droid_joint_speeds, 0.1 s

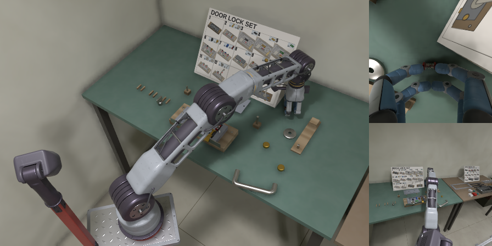R joints 67 52 50 0 79 -51, 601 -677 10, 0 0 -100, 96 -29 0, 20, tips 18 -20 131, 18 16 131, -18 9 128, -18 -7 128. Torso joints 186. Base. Camera -295 -185 1143, 64 -3 -77, -17 -98 -10

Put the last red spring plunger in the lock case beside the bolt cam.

[0.00, 0.00, 0.00, 0.00, 0.00, 0.00, 0.96, 0.000, 0.000, 0.000, 0.000, 0.000, 0.000, 0.000, 0.000, 0.000, 0.000, 0.010, -0.001, 0.000, 0.000, 0.000, 0.00]
